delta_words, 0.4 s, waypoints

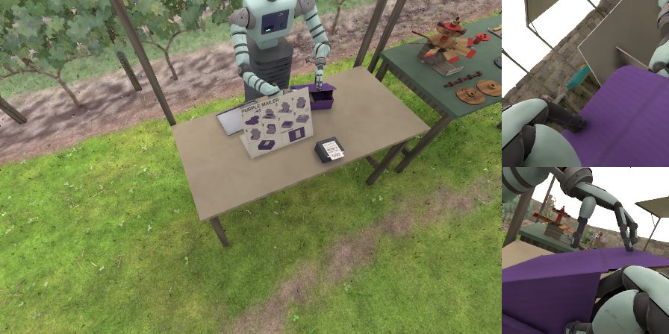R 255 1079 1192, 39 82 42, 92 -40 -6, 2, tips 14 31 104, 21 46 105, 3 45 105. L 374 1004 1206, -2 92 -38, 5 38 92, 81, tips 13 10 103, 18 -86 105, 3 -89 105. Base. Camera 1964, -3 85 53, 100 3 0

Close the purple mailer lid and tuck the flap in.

R left 13 up 11 near 18 tipnear 3 cw 16 open 35t499479500i499520501m500520500 L down 1 tipaway 0t500500500i500498500m500500500 B500500500
